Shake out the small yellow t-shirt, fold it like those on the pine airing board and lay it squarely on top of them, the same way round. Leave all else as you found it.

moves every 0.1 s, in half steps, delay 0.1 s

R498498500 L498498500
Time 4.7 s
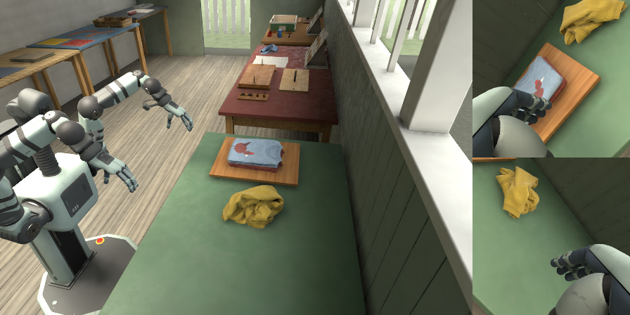C535 R406644424499600501598501479080t513490603i518589604m503590605r489590602e322618408 L431654530499600500402499520081t513510603i518411604m503411605r489410602e352620510

R498496500 L498496500
R498488500e502488500 L498488500e502490500
R498476500e502476498 L498476500e502476498
R496464498e502464496 L496464500e502464498
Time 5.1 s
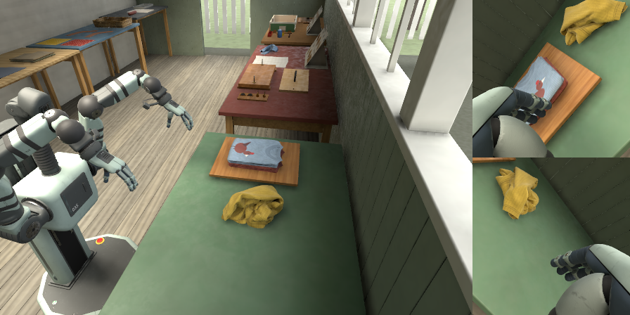C535 R406643424499600501598501479080t513490603i518589604m503590605r489590602e323617408 L432652530499600500402499520081t513510603i518411604m503411605r489410602e352619510

R496456498e502460500 L496456498e502460500
R498448500e503458510 L498448498e501456506
R500450500e503458510 L498448500e501458508
R498454500e502458504 L498454502e502458504
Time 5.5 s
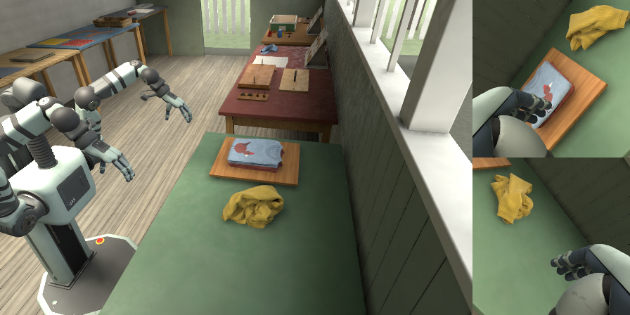C535 R406633423499600501598501479080t513490603i518589604m503590605r489590602e323608409 L431642530499600500402499520081t513510603i518411604m503411605r489410602e352611510

R498454500e502458502 L498456500e502458502
R498456500e502458502 L498456498e502458502
R498460500e502460498 L498458498e502460500
R496460498e502460498 L498458500e502460500
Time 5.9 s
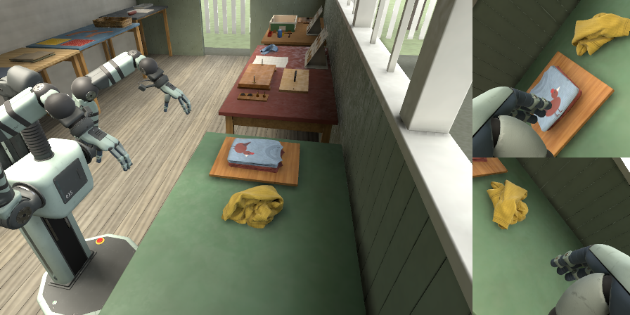C535 R406623424499600501598501479080t513490603i518589604m503590605r489590602e323599410 L431633530499600500402499520081t513510603i518411604m503411605r489410602e352601511

R498458498e502460500 L498458500e502460502
R498460500e502460500 L498460500e502460500
R498460500e502460500 L498460500e502460498
R498458500e502460498 L498460498e502460498
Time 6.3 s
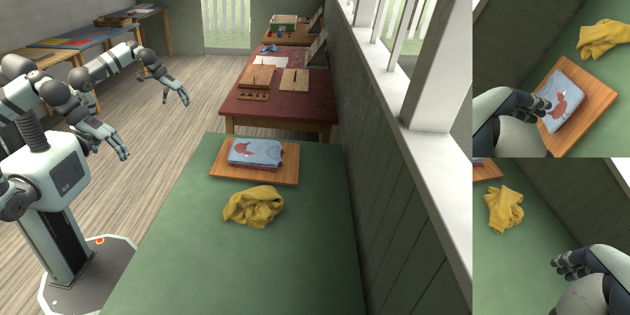C535 R406614424499600501598501479080t513490603i518589604m503590605r489590602e323590410 L432624530499600500402499520081t513510603i518411604m503411605r489410602e352593511

R496456500e502458500 L498458498e502460500
R496458500e502458500 L498456500e502460500
R498458500e502458500 L498456500e502458502
R498458500e502458500 L498458500e502458500
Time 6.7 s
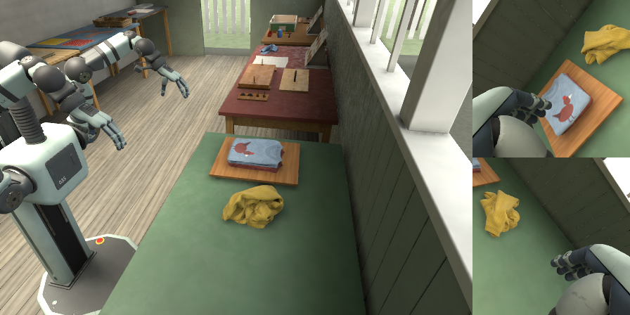C535 R406605424499600501598501479080t513490603i518589604m503590605r489590602e322581410 L432615530499600500402499520081t513510603i518411604m503411605r489410602e352583511

R498460498e502460496 L496460500e502460498
R498468498e501462490 L496468500e503462492
R498478500e503470490 L498478498e503472492
hold
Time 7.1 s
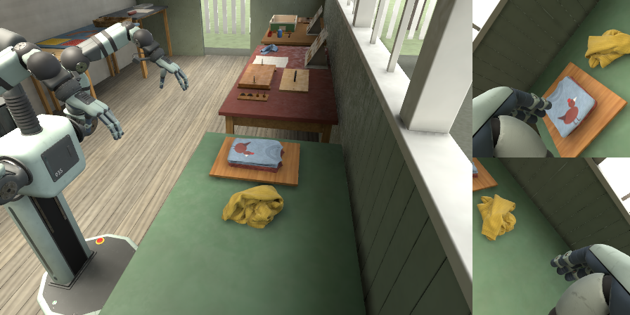C535 R406597424499600501598501479080t513490603i518589604m503590605r489590602e322572409 L431607530499600500402499520081t513510603i518411604m503411605r489410602e352574510

hold
hold
hold
L496496500
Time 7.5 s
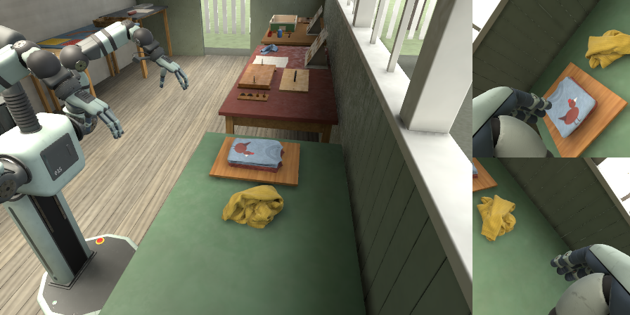C535 R406597424499600501598501479080t513490603i518589604m503590605r489590602e323570408 L432607530499600500402499520081t513510603i518411604m503411605r489410602e352573510

R496498498
B505500500
B515500500
B527500500
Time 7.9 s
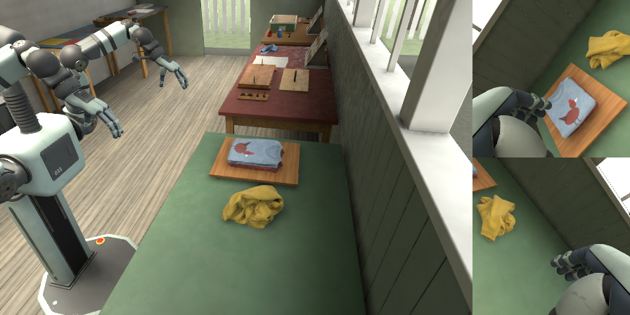C535 R406597423500600500598501479080t513490603i518589604m503590605r489590602e323570408 L432606530500600500402500520081t513510603i518411604m503411605r489410602e353573510

B537500500
B545500500
B550500500
B553500500
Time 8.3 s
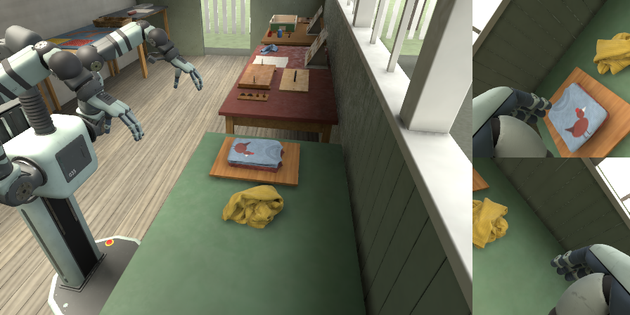C535 R424597420499600501598501479080t513490603i518589604m503590605r489590602e338570405 L450607526499600500402499520081t513510603i518411604m503411605r489410602e368573507

B552500500
B549500500
B544500499
B536500499
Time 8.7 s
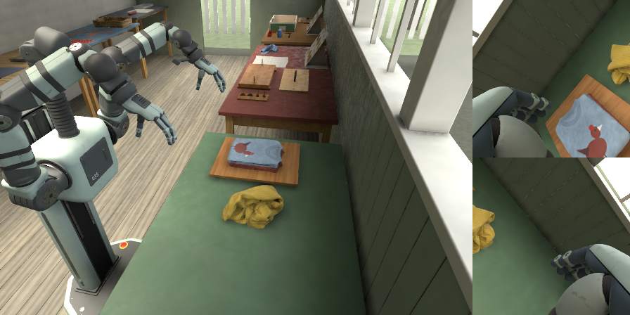C535 R446597415499600501598501479080t513490603i518589604m503590605r489590602e360570400 L472607521499600500402499520081t513510603i518411604m503411605r489410602e389573502

B526500500
B515500500
hold
hold
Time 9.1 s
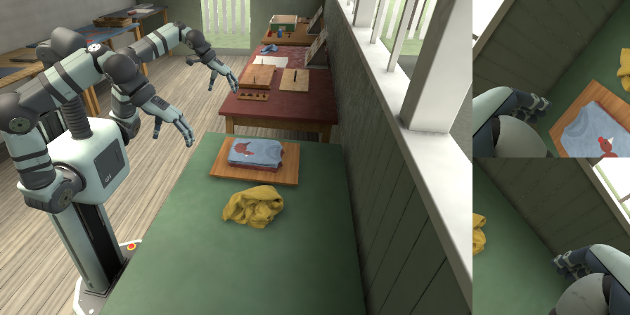C535 R456597413499600501598501479080t513490603i518589604m503590605r489590602e371570397 L482607519499600500402499520081t513510603i518411604m503411605r489410602e401573499

hold
hold
hold
hold
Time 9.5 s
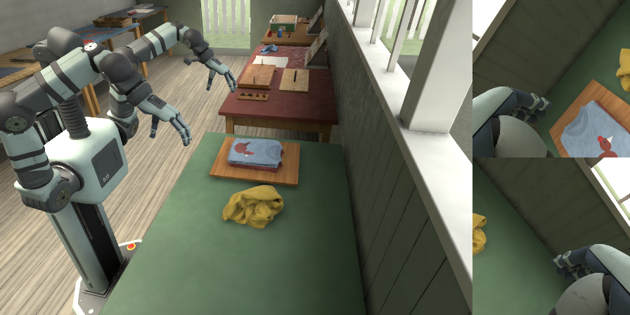C535 R454597413499600501598501479080t513490603i518589604m503590605r489590602e371570398 L480607519499600500402499520081t513510603i518411604m503411605r489410602e401573499

hold
hold
R501514506500498500500t500501500i500499500m500499500r500499500 L503512492500502500500t500499500i500501500m500501500r500501500
R509534511500496500500t500504501i500496501m500496500r500496500 L514528482t500496501i500504501m500504500r500505500e505504489
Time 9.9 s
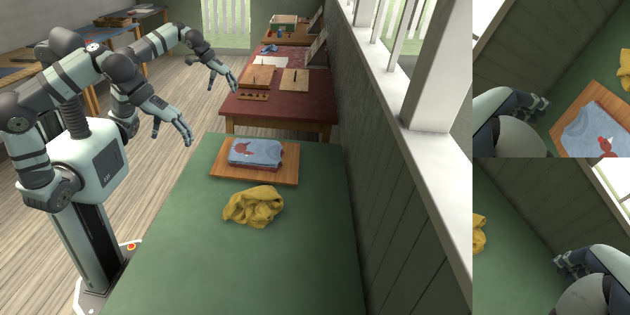C535 R455597413499600501598501479080t513490603i518589604m503590605r489590602e371570398 L481607519499600500402499520081t513510603i518411604m503411605r489410602e401573499

R516548514500494500500t500504501i500495501m500495500r500495500 L523540473500504500500t500493501i500507501m500508500r500508500e506506483
R518552518500492500500t500506501i500493501m500495500r500495500 L523544470500506500500t500490501i500509501m500510500r500510500
R518558522500492500500t500506500m500495500r500495500 L525550467500506498500t500489500i500511500m500511500r500511500
R519564524500492498500t500505501i500498500m500499500 L529554465500506498500t500491500m500507500r500506500
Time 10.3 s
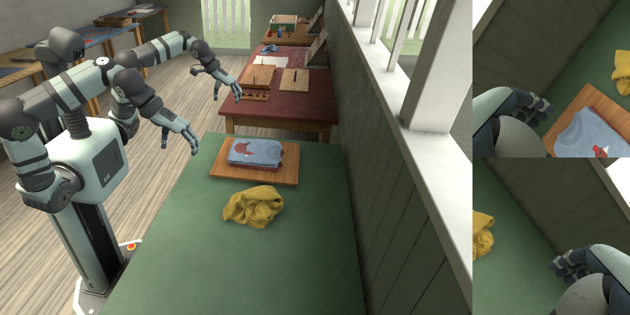C535 R459608417499600500599501484075t513495604i518582606m503584605r490584602e375572393 L486616513499600500403499524070t513502605i518420606m503419605r490419602e403574496

R521572526500492498500t500517501i500492501m500495500 L532560461500506500500t500490500i500505500m500503500r500505500
R523578528500490500500t499500500i500500499m500498500 L534564458500508500500t500498500i500501500m500501500r500501500
R525582530500490500500t500510500i500495500m500497500 L536568456500508498500t500498500i500503500m500504500r500504500e527520485
R527584531502488500500t500492499i500504499m500501500 L538570456500508498500t500489499i500506500e522514496
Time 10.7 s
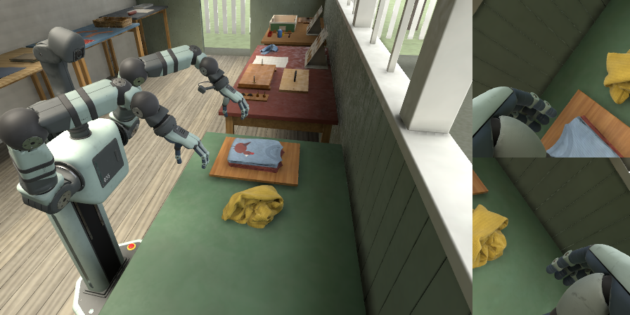C535 R464624422499600500600501490062t512504605i518577606m503580605r490582602e381575388 L494630504499600500404499529055t513493605i518426605m503424605r490425602e409579490

R526584534502488500500m500501500 L538572454500508500500t501476496i500513499m500507499e530518497
R526584534500488500500t500493499m500501500 L538572454500508500500t500501500i501500500m500501500e534520501
R527586531500490498500 L540574454500508498500i500496500e533518511
R527584529500490498500 L540572454500508498500e536518516
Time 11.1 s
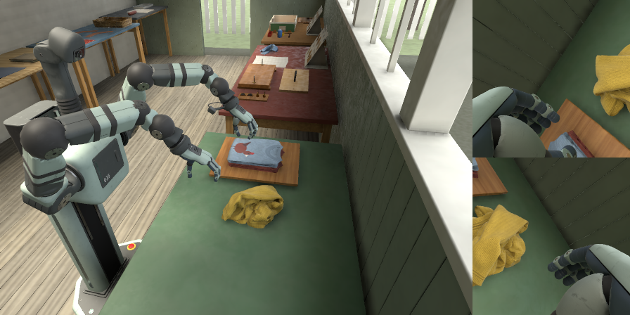C535 R470643430499600500600501499069t512499605i518580605m503581605r490582602e391580387 L502646494499600500406499535038t513482604i518433605m504429605r490428602e415582489

R525580530500490498500 L536568456500508498500e543526506
R525578530500490500500 L534566458500508498500t500503500e544532502
R523574526500490500500 L532562459500508500500e543534506
R521568524500490500500 L530556461500506500500
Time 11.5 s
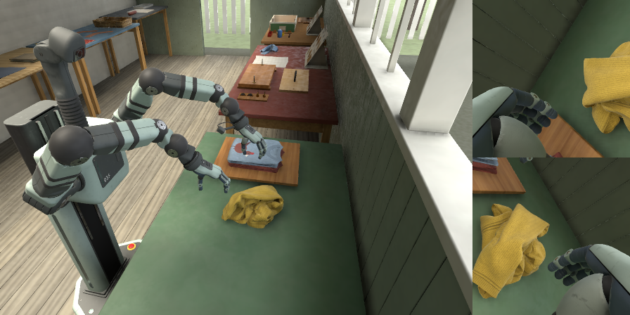C535 R476661436499600500600501507069t512498604i518581605m503581605r490582602e402587390 L511661484500600500408500540052t513492605i518428605m503428605r490428602e423587491

R518560522500492498500 L527550467500506498500
R516554520500494498500 L521544470500506498500
R514546517500494500500 L517538474
R509536513500494500500 L514532478500504500500
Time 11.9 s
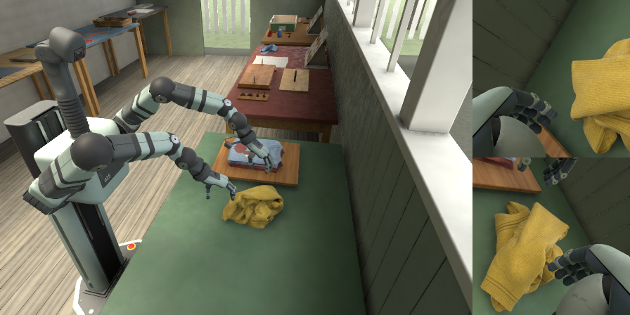C535 R481674441500600500599500512069t512498604i518581605m503581605r490582602e410594393 L517672477500600500410500544052t513493605i518428605m503428605r490428602e431595491

R505520508 L509518487
hold
hold
hold
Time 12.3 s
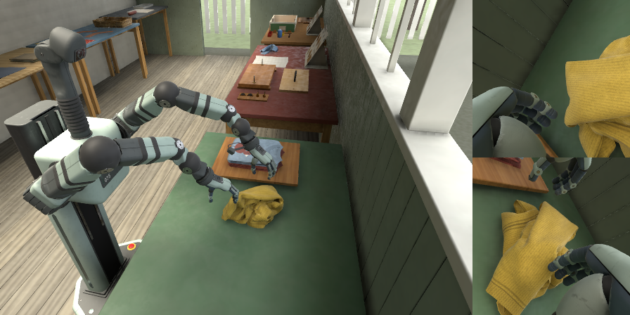C535 R482678442500600500599500514069t512498604i518581605m503581605r490582602e413597395 L519676475500600500411500545052t513493605i518428605m503428605r490428602e434599490

hold
hold
hold
L496498500
hold
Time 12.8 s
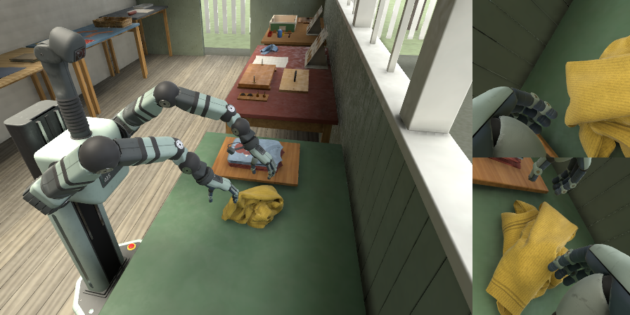C535 R482678442500600500599500514069t512498604i518581605m503581605r490582602e413597395 L519676475500600500411500545052t513493605i518428605m503428605r490428602e434599490

hold
hold
R498514500 L498516500
R500532502 L498534500
R504548504 L500552500
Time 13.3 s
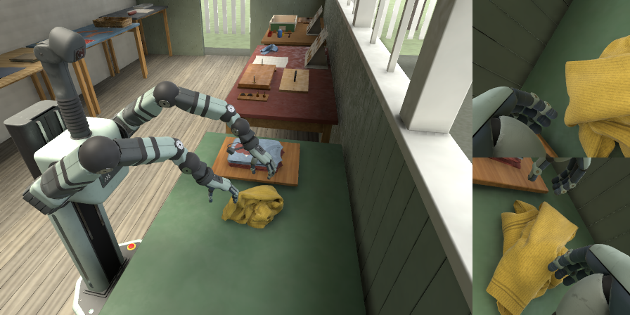C535 R482679442500600500599500514069t512498604i518581605m503581605r490582602e414597395 L519677475500600500411500545052t513493605i518428605m503428605r490428602e434599490

R507556505e526540503 L502562500
R507560505 L502566500
R505558506 L500564500
R502550504 L498554500
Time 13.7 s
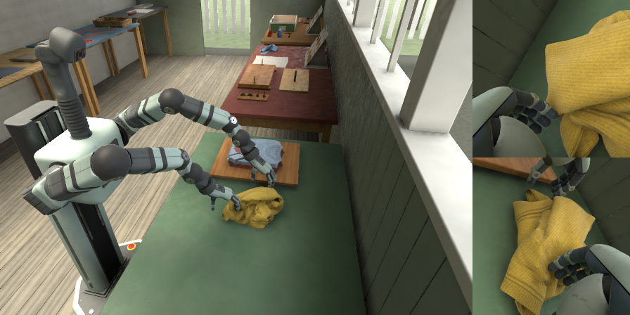C535 R484691443500600500599500514070t512498604i518581605m503581605r490582602e419604396 L520690475500600500411500545052t513493605i518428605m503428605r490428602e438606489

R502538502 L498542500
R500520500m500499500 L498524500
R496514500
L500512500
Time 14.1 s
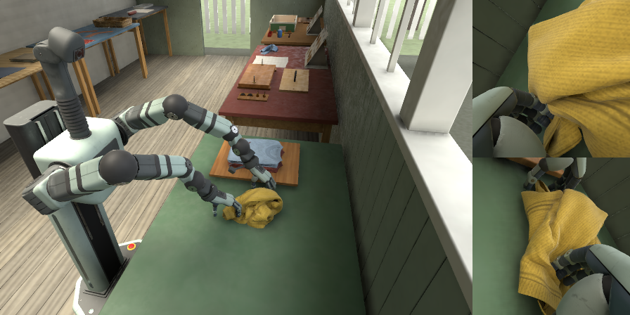C535 R484698444502600500599498514069t512498604i517581605m503581605r490581602e422609397 L520698475501600500411501545052t513493605i518428605m503428605r490428602e441611489

Lm500501500
hold
Ri501500501
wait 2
Ri501501500 Lm500499501
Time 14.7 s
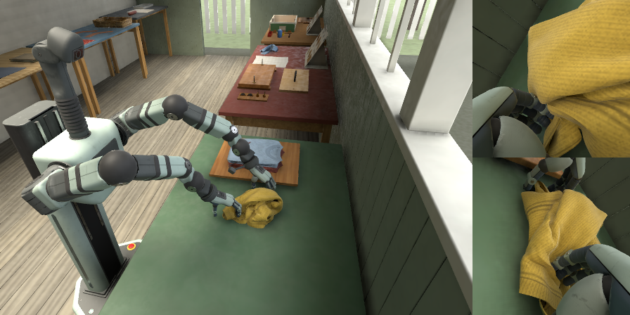C535 R484698444502600500599497514069t512498604i517580606m503580605r490581602e422609397 L520698475502600500411502545051t513493605i517429605m503429605r490428602e441611489

hold
hold
Rm501501501 Li501498501
Ri501502500
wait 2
R498514500
Li500497500
hold
R496508500 L498508500m500498500
R496504500t500503500i500500499m500498500r500498500 L498504500t500498500i500499500m500502500r500502500
R498504500t500506500i500496500m500496500r500495500 L498504500t500495500i500504500m500505500r500505500
hold
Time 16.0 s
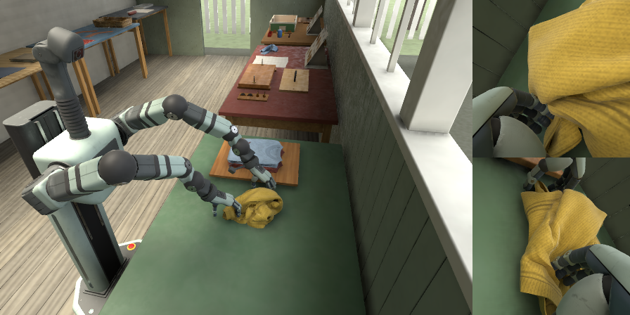C535 R484698444502600500599498514069t512499604i518581605m504581606r490581602e421609397 L520698475501600500411501545052t513493605i518429606m503428605r490428602e441611489

R496504500t500506500i500494500m500495500r500495500 Lt500495500i500504500m500505500r500505500
Rt500505500i500494500m500495500r500495500 Lt500496500i500505500m500505500r500505500
Rt500505500m500495500r500495500 L494504503t500496500m500506500r500505500
Rt500505500i500494500m500495500r500495500 Lt500496500i500505500m500506500r500505500
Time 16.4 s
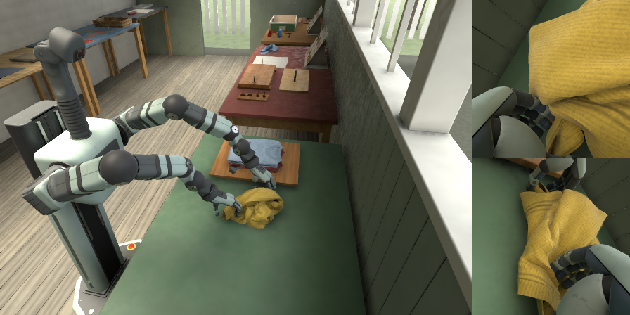C535 R485697444501600500599499514058t513506604i518577605m504577605r490575602e421609398 L520697475501600500411501545042t513487605i518432606m503433606r490434602e441611489

Rt500505500i500493500m500495500r500495500 Lt500496500i500505500m500506500r500505500
Rt500504500m500495500r500495500 Lt500496500i500505500m500506500r500505500
Rt500504500i500493500m500495500r500495500 Lt500496500i500506500m500506500r500505500
Rt500504500i500493501m500495500r500495500 Lt500496500i500506500m500506500r500505500
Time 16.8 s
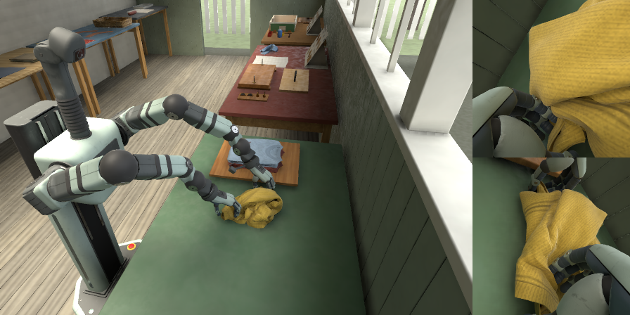C535 R485697444501600500599499514049t513511604i518573605m504572605r490569602e421609398 L520697475501600500411501545033t513483605i518436606m503440606r490440602e441610489

Rm500495500r500495500 Lt500496500i500506500m500506500r500505500
Rt500503500i500494500m500495500r500495500 Lt499496500i500506500m500506499r500505500
Rt500503500i500495500m500495500r500495500 Lt499495500i500506500m500507499r500505500
Rt500503500i500495500m500495500r500495500 Lt500495500i500507500m500506500r500505500
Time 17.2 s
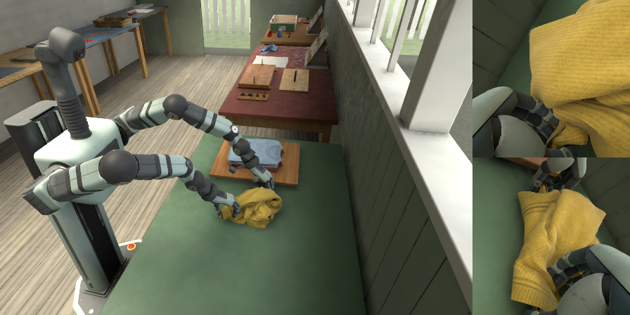C535 R485697444501600500599499514041t513515604i517569605m504567605r490563602e421609398 L520697475501600500411501545023t513479605i518441606m504446606r490446602e441610489

Rt500503500i500495500m500495500r500495500 Lt500495500i500507500m500505500r500505500
Rt500504500m500495500r500495500 Lt500495500i500507500m500505500r500505500
Ri500495500m500495500r500495500 Lt500494499i500508499m500506499r500505500
Rt500504500i500495500m499495500r500495500 Lt500494500i500509499m500506500r500505500
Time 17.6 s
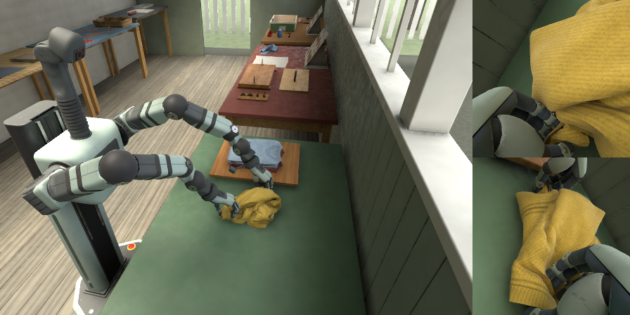C535 R485697444501600500599499514033t513518604i517566605m504563605r490557602e421609398 L520697475501600500411501545012t513474605i518446606m503452606r490452602e441610489

R494504501500500502500t500504500m499495500r500495500 Lt500494500i500509499m500506500r500505500
Rt500504500i500495500m500495500r500495500 Lt500495500i500508499m500506500r500506500
Rt500504500i501495500m500494500r500495500 Lt500492499i500502499m500506499r500505500
Rt500504500i501495500m500494500r500495500 Lt501488496i499508497m500505497
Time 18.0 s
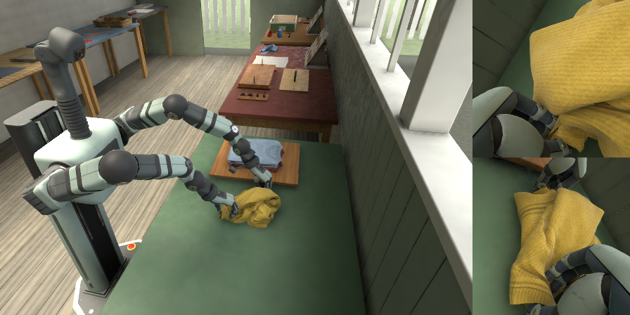C535 R485697444501600500599499514025t513522604i517562605m503558606r490551602e421608397 L520697475501600500411501545004t513471606i518452607m503457607r490458603e441610489

Rt500504500i500495500m500494500r500495500 Lt503473489i498517494m501509495
Rt500504500i500495500m500494499r500495500 Lt505462479i498524489m502513492
Rt500504500i500495500m500493499r500494500 Lt505461477i499525488m502514492
R496506498t500505500i500495500m500493499r500494500
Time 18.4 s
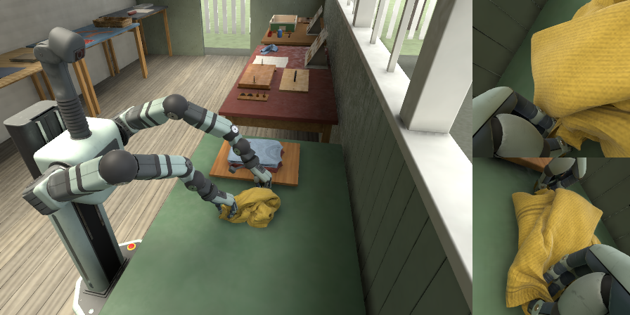C535 R485697444501600500599499514016t513526605i517558605m503552606r490545602e421608397 L520697475501600500411501545000t513469605i514455606m503458606r490461602e441610489

Rt500505500i500494500r500495500 Li499524487
Rt500506500i500494500m500494500 Lt504462477
Rt500506500i500494500m500494500
Rt500507499i500493499m500494499
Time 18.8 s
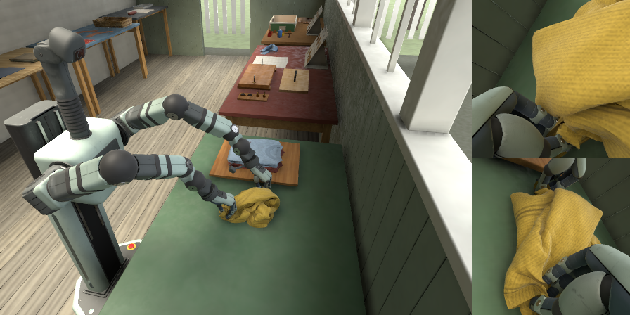C535 R485697444501600500599499514007t513530605i518553606m503547606r490539603e421609397 L520697475501600500411501545000t514469605i518455606m503458606r490461602e441610489

Rt500508499i500492499m500492499
Ri500496499m500496498r500501500
Rt502521492i499489496m501492496
Rt504535483i499481492m502488493r500499500
